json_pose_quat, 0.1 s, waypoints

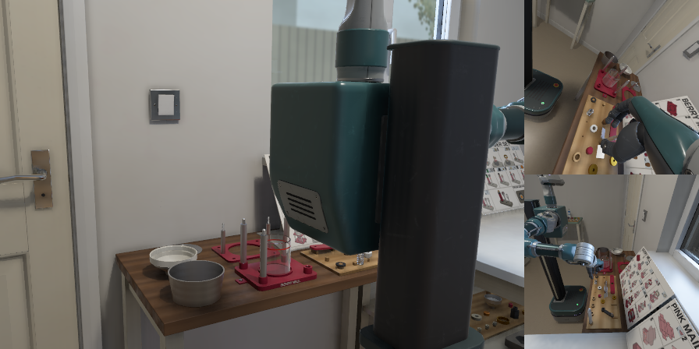R 382 -436 182, 0 2 -100, 26 97 2, 28, tips 15 25 124, 24 68 126, 7 68 125, -10 40 66, -22 39 59. Base. Camera -461 449 445, 86 -49 -18, -49 -87 2
{"arm": {"position": [0.382, -0.436, 0.182], "rotation": [0.000, 0.129, 0.992, 0.010], "gripper": 0.028, "thumb": [0.015, 0.025, 0.124], "index": [0.024, 0.068, 0.126], "middle": [0.007, 0.068, 0.125], "ring": [-0.010, 0.040, 0.066], "little": [-0.022, 0.039, 0.059]}, "base": [0.000, 0.000, 0.000]}

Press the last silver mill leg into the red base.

{"arm": {"position": [0.380, -0.514, 0.182], "rotation": [-0.010, 0.128, 0.992, 0.021], "index": [0.024, 0.068, 0.125], "little": [-0.021, 0.039, 0.059]}}
